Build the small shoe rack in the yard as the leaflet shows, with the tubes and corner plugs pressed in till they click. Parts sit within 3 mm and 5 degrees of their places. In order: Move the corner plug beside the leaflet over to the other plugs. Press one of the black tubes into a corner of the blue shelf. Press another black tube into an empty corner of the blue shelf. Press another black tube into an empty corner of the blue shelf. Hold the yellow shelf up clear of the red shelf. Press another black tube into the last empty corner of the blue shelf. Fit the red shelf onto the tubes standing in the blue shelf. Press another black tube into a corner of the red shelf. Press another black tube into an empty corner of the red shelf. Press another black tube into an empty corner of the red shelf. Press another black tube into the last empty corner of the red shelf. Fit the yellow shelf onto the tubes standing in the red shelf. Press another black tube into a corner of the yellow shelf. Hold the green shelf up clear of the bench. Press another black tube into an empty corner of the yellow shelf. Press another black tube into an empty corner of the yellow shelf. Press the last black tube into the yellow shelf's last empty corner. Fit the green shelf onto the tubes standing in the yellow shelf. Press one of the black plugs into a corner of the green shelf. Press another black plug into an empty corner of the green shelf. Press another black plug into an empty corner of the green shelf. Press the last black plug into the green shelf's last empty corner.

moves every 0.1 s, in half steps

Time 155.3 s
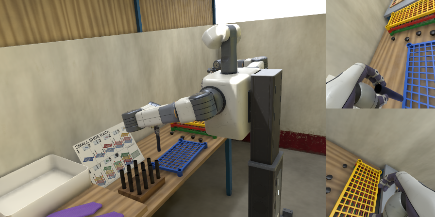C517 R575618727500600500432500573060t515509624i524584625m506584625r490540566l479539560e646566648 L477655625500600500516500401014t515468624i524438625m506440625r490457556l478459551e459595522

B502429500
B501428500
B501431500
B501433500
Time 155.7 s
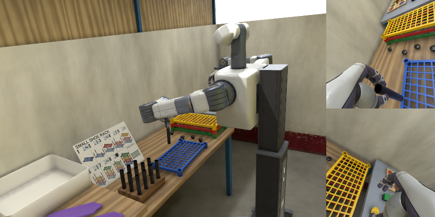C517 R594618755500600500432500573060t515509624i524584625m506584625r490540566l479539560e663566673 L496655653499600500516500401014t515468624i524438625m506440625r490457556l478459551e476595546

B501437500
B501443500
B501450500
B500457500
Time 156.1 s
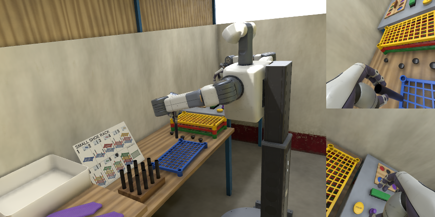C517 R608618775500600500432500573060t515509624i524584625m506584625r490540566l479539560e677566693 L509655672499600500516500401014t515468624i524438625m506440625r490457556l478459551e490595567

B500466500
B501475500
B501484500
L497500498501500498500
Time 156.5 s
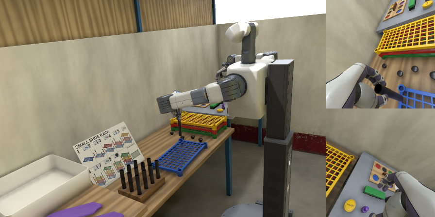C517 R613618783500600500432500573060t515509624i524584625m506584625r490540566l479539560e683566702 L514655680499600500516500401014t515468624i524438625m506440625r490457556l478459551e497595576

hold
hold
hold
hold
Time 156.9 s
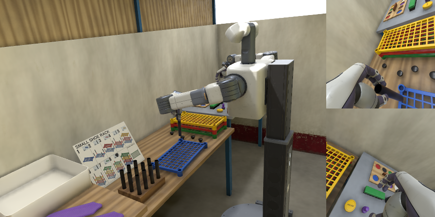C517 R613617781500600500432500573060t515509624i524584625m506584625r490540566l479539560e683566702 L514655679500600500516500401014t515468624i524438625m506440625r490457556l478459551e497595576

hold
L501518528
L500534550500502500500
L502542563
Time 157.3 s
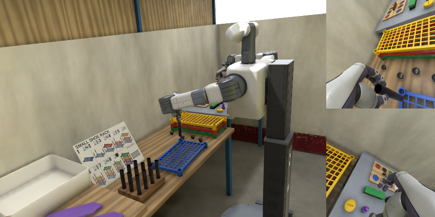C517 R613617782500600500432500573060t515509624i524584625m506584625r490540566l479539560e683566703 L514659686500600500516500401014t515468624i524438625m506440625r490457556l478459551e500596580

L501538560t502483494i499509497
L501524539t502481493i499510497m500508497
L500510516t502479492i498511496m499509496
hold
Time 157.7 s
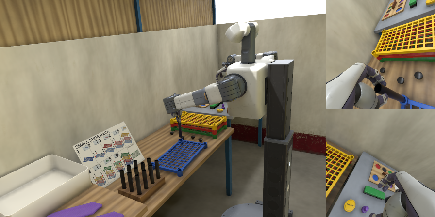C517 R613618782500600500432500573060t515509624i524584625m506584625r490540566l479539560e683566703 L514663692500600500515500401014t515467624i524438625m506439625r490457556l478459551e505599588

Lt502480493m499510496
Li498512496
hold
L500502500
